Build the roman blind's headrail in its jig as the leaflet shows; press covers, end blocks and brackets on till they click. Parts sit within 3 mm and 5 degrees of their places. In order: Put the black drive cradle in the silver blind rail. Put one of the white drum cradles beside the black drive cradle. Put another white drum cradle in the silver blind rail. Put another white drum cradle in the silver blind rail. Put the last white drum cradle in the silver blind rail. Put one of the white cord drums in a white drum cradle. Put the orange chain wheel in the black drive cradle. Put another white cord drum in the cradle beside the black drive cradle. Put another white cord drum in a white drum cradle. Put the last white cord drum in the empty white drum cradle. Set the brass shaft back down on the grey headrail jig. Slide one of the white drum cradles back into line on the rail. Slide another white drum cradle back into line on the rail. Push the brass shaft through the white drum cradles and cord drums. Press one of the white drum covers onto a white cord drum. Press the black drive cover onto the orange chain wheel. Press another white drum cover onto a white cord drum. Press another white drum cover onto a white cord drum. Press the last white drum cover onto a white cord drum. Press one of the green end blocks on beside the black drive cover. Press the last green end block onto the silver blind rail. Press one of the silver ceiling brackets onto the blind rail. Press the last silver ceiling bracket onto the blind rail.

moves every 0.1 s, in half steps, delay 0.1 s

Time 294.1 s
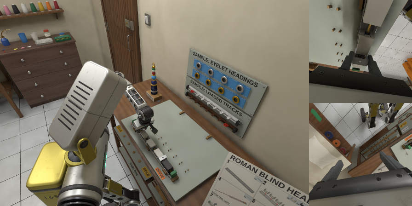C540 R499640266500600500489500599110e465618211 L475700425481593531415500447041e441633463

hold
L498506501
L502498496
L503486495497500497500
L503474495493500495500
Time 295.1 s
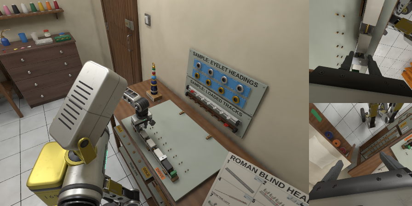C540 R499640266500600500489500599110e465618211 L475696424496600507415500447040e420642464

L500502500477500485500
L500502500489500493500e474522487
hold
hold
hold
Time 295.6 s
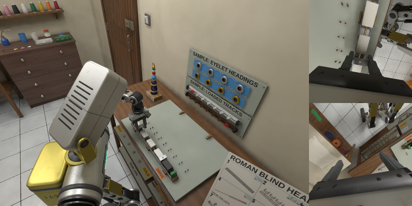C540 R499640266500600500489500599110e465618211 L475696424508599487415500447040e405651459

L500508500500500500500
L500518500499500498500
L498524501
L500524503
L500522500
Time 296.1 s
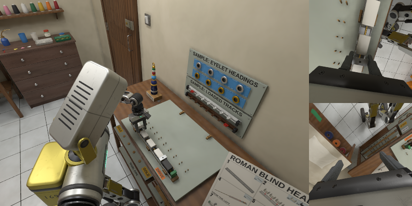C540 R499640266500600500489500599110e465618211 L475700424509599486415500447040e404651458

L500518500
L500510500
hold
hold
L500512500
L500520500500500500500
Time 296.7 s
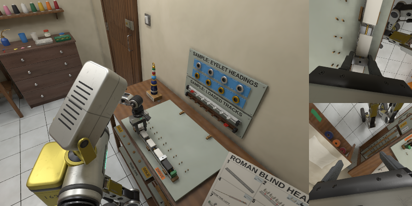C540 R499640266500600500489500599110e465618211 L475703424509599486415500447040e404650458

L502526499
L502532499
hold
hold
L502524499
L500518500e498490501
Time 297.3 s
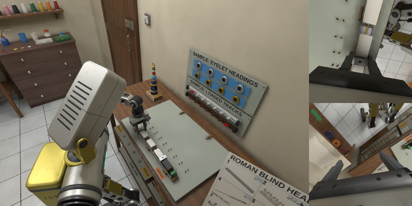C540 R498640266500600500489500599110e465618211 L475703424509599487415501447040e404650459

L500510500
L500504500
hold
hold
hold
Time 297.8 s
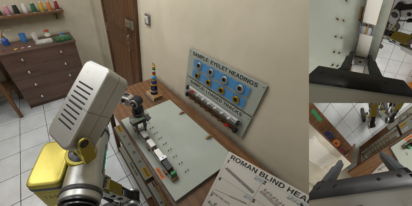C540 R499640266500600500489500599110e465618211 L475703424509599486415501447040e404649459

L500504500500500500511
hold
L500500500
L500486500
L500470500
